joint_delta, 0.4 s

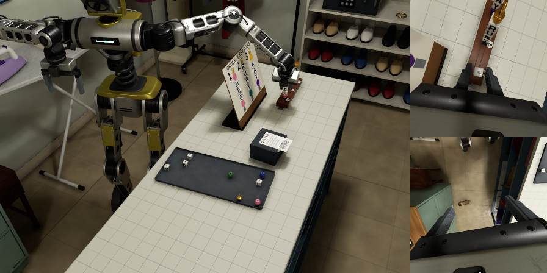R joints 118 29 -94 110 -64 90 -100, 357 -69 332, 0 0 -100, 0 100 0, 110. L joints 80 126 -122 65 -95 65 115, -138 729 89, -46 9 -88, 19 98 0, 30. Torso joints 472. Base. Camera 1460 680 1113, -75 -16 -64, -18 98 -4

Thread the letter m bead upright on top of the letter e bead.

L480501523523499512517500
